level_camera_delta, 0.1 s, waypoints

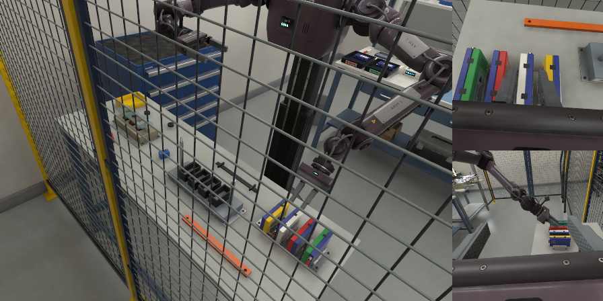R -8 364 976, 82 12 -55, -56 4 -83, 110. L 282 677 615, -52 67 -54, -72 0 70, 29. Base. Camera 1651, 6 62 78, 100 -9 0

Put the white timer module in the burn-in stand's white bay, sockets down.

R500500500 L500500500501501500511 B500500500
